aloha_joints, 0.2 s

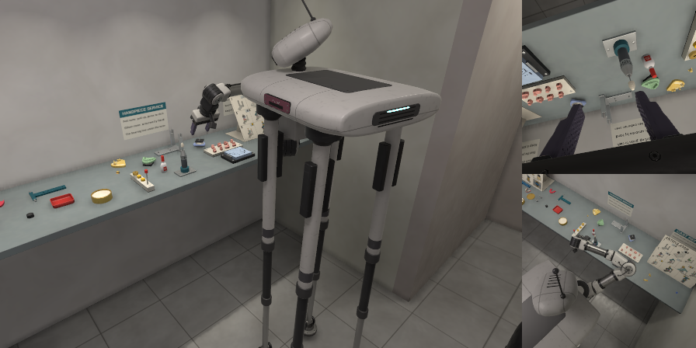R joints 26 110 -61 135 90 -104 102, 552 235 1086, 57 8 -82, -14 99 0, 64. Torso joints 601. Base. Camera -813 762 1595, 76 -47 -45, -52 -85 1
[0.454, 1.925, -1.071, 2.349, 1.576, -1.807, 1.776, 0.58, 0.601, 0.000, 0.000, 0.000]

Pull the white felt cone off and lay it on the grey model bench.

[0.456, 1.923, -1.070, 2.350, 1.576, -1.807, 1.775, 0.58, 0.601, 0.000, 0.026, -0.001]
